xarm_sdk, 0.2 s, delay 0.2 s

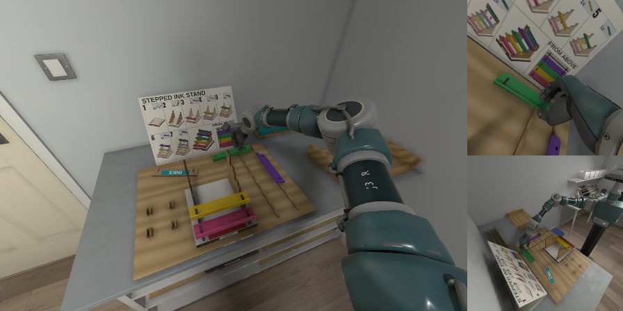R 741 -289 66, -1 -1 -100, 100 3 -1, 18, tips 15 30 124, 24 63 125, 6 63 125, -10 40 66, -21 39 60. Base. Head -21 40. Camera 134 -35 560, 72 -27 -64, -36 -93 0
arm.set_servo_cartesian([740.8, -289.4, 66.5, -179.7, 0.7, 91.8])
arm.set_gripper_position(157)
arm.move_thumb(15.4, 30.4, 123.9)
arm.move_index(23.5, 63.1, 125.3)
arm.move_middle(6.1, 63.1, 125.3)
arm.move_ring(-9.6, 40.2, 65.9)
arm.move_little(-21.2, 38.8, 59.5)
base.move(0.0, 0.0, 0.0)
head.move(-21.0, 39.6)

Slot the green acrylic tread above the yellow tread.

arm.set_servo_cartesian([740.8, -260.7, 38.8, -181.0, 3.2, 90.0])
arm.set_gripper_position(158)
arm.move_thumb(15.5, 30.2, 123.9)
arm.move_ring(-9.6, 40.2, 65.3)
arm.move_little(-21.0, 38.8, 59.5)
base.move(-0.1, -0.1, 0.0)
head.move(-20.9, 39.7)
